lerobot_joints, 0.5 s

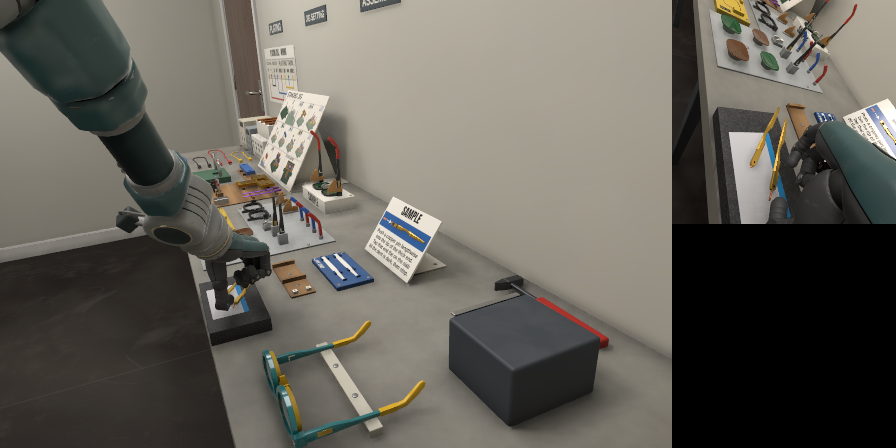R joints 54 71 -113 105 -30 -13 97, 378 -255 32, 5 4 -100, 82 56 7, 20, tips 16 23 107, 17 72 108, 6 43 74, -10 40 66, -21 39 60. Torso joints 852. Base. Camera 130 -868 382, 55 76 -35, 79 -61 -7
{"j1.pos": 53.9, "j2.pos": 71.3, "j3.pos": -113.4, "j4.pos": 104.8, "j5.pos": -29.5, "j6.pos": -12.7, "j7.pos": 96.9, "grip.pos": 21, "thumb_x.pos": 16.5, "thumb_y.pos": 22.6, "thumb_z.pos": 106.9, "index_x.pos": 16.6, "index_y.pos": 71.5, "index_z.pos": 108.1, "middle_x.pos": 5.8, "middle_y.pos": 43.4, "middle_z.pos": 74.4, "ring_x.pos": -10.0, "ring_y.pos": 39.9, "ring_z.pos": 66.1, "little_x.pos": -21.1, "little_y.pos": 38.7, "little_z.pos": 59.6, "t1.pos": 852.2, "forward.pos": 0.0, "left.pos": 0.0, "turn_left.pos": 0.0}

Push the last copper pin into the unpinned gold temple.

{"j1.pos": 52.8, "j2.pos": 71.2, "j3.pos": -111.4, "j4.pos": 102.8, "j5.pos": -33.3, "j6.pos": -7.2, "j7.pos": 96.5, "grip.pos": 21, "thumb_x.pos": 16.4, "thumb_y.pos": 22.4, "thumb_z.pos": 106.8, "index_x.pos": 16.4, "index_y.pos": 71.6, "index_z.pos": 108.0, "middle_x.pos": 5.8, "middle_y.pos": 43.4, "middle_z.pos": 74.6, "ring_x.pos": -10.0, "ring_y.pos": 39.8, "ring_z.pos": 66.1, "little_x.pos": -20.8, "little_y.pos": 38.7, "little_z.pos": 59.6, "t1.pos": 852.2, "forward.pos": 0.1, "left.pos": 0.1, "turn_left.pos": 0.0}
